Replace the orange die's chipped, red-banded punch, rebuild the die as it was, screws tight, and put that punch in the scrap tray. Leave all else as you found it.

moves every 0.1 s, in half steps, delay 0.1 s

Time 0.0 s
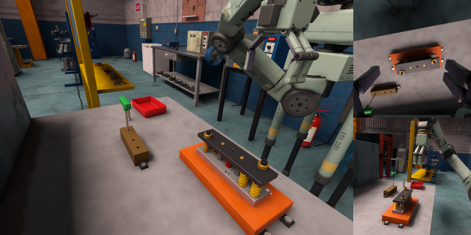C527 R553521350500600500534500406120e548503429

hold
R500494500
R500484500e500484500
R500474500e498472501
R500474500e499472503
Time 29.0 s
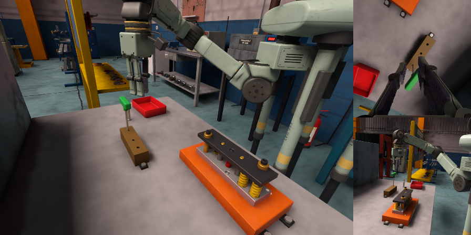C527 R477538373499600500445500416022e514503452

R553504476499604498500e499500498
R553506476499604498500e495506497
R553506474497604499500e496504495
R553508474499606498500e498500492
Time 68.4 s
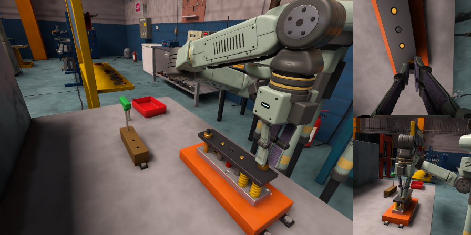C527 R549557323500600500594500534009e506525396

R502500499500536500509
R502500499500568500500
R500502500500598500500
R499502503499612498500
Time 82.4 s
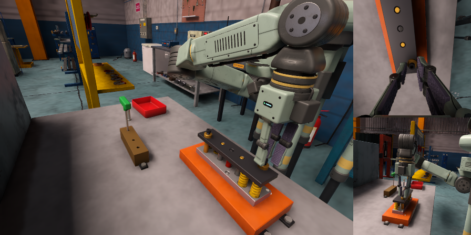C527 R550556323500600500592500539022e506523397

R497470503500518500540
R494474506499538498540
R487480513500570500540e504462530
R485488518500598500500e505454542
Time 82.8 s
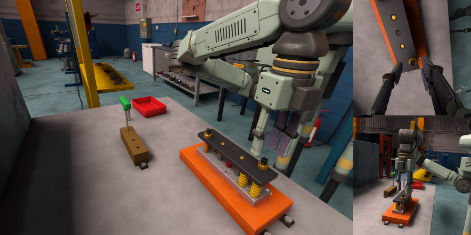C527 R549550324500600500598500521044e507519398

R484494522500610500500e507454546
R482498523499610498500
R480502521499612498500e499484536
R482506521502614499500e494498527
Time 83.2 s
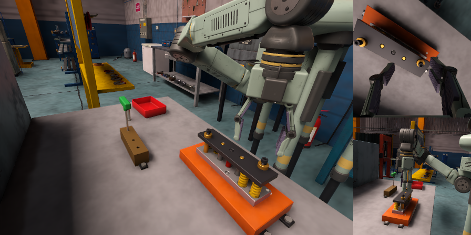C527 R545549328500600499582500443072e508510407

R483508520502612499500e493506523
R483508518500612500500e496498527
R482512521500614500500e494502527
R483514520499614498500e491510524
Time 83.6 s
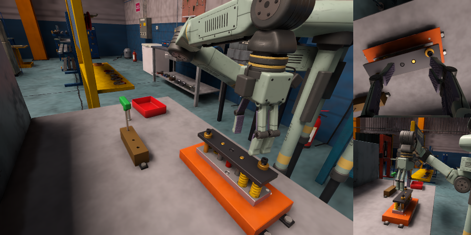C527 R541551332500600500514500401072e507510413

R485516518499614498500e493508523
R486518515500614500500e492512520
R490520514500602500500e495506518
R491524511500588500500e495508516
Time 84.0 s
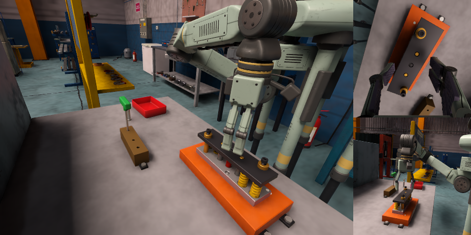C527 R538555336500600500436499423072e505512418

R494528508502556499500e489522506
R497532503501526497500e487530498
R497530499500508500500
R500524500
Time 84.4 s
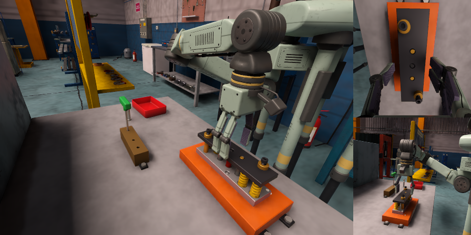C527 R537561337500600500413500450072e504516420

R502514499
hold
hold
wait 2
R500500500500500500470
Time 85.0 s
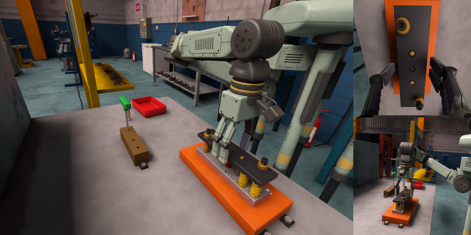C527 R537564337500600500413500450072e503517420

hold
hold
hold
hold
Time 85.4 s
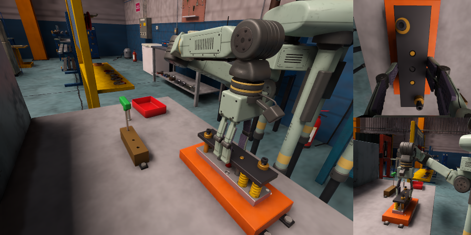C527 R537564337500600500413500450057e503517420

hold
hold
hold
R500496500
R500488500
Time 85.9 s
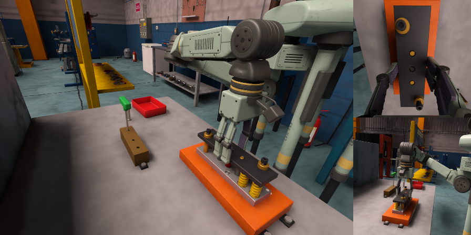C527 R537564337500600500413500450056e503517420

R500482500
R500480500
R500482500
R500476500
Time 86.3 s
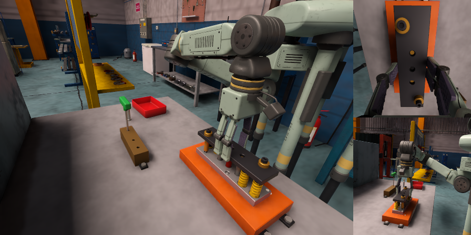C527 R537562337500600500413500450056e503516420

R500468500
R502462499
R503454501
R501444502
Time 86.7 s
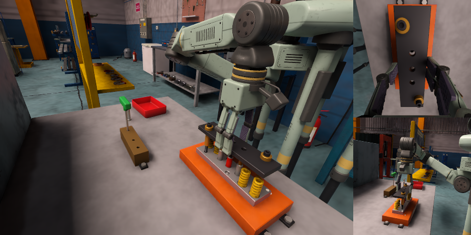C527 R537556337500600500413500450056e504514420

R500436500
R500438500
R492448494
R479464488
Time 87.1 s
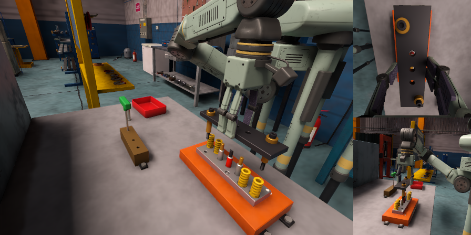C527 R537545337500600500413500450056e507509419

R462482479
R448500471
R433516461
R424532455
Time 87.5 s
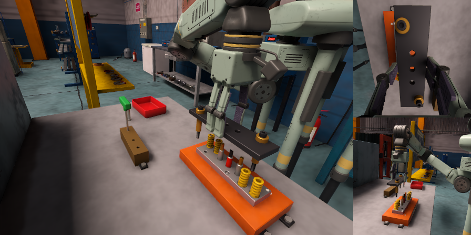C527 R528544332500600500414500450056e507509416

R420546455
R424556455
R433564461
R448564471
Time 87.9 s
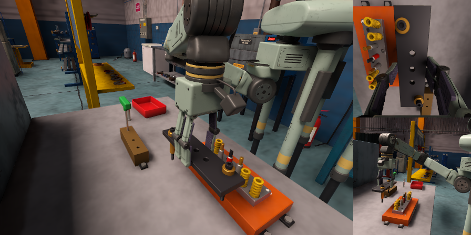C527 R511556322500600500413501450056e505516410

R467558482
R484548490
R497538497
R502530499
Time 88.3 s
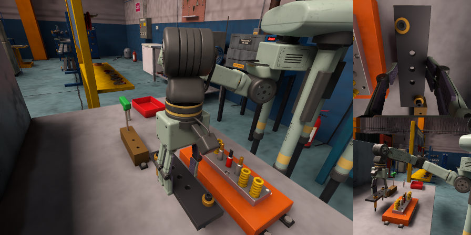C527 R504569318500600500413500450056e503524407

R503526501
R501524502
R501526502
R503526501
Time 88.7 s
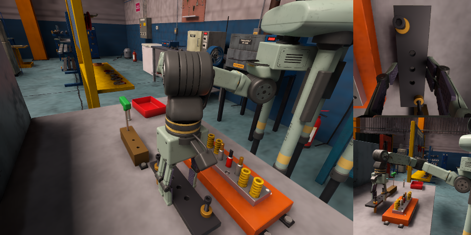C527 R505577318500600500413500450056e501527408

R502526499
R500526500
R501526502
R503520501
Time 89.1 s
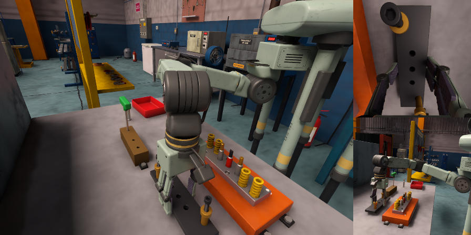C527 R505584318500600500413500450056e500530408

R502510499
hold
hold
R500506500500498500516
